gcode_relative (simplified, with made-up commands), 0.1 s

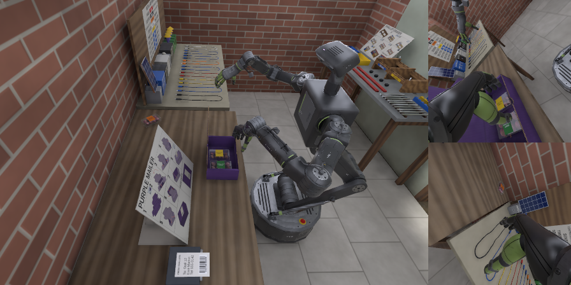R 498 -372 175, 17 -34 -92, 91 42 2, 96, tips 15 -12 123, 21 105 124, 4 107 125, -13 107 122, -28 104 102. L 422 153 147, 17 2 -98, -7 100 0, 69, tips 15 -5 125, 21 -88 126, 4 -88 126, -13 -89 122, -27 -87 110. Base. Camera 567 968 905, -1 -73 -68, -100 -3 4

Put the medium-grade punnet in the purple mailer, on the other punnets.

T2 G91 G1 X0.0 Y0.0 Z0.0 A0.0 B0.0 C0.0 S68.5
M100 (base) 12.8 -4.0 2.0
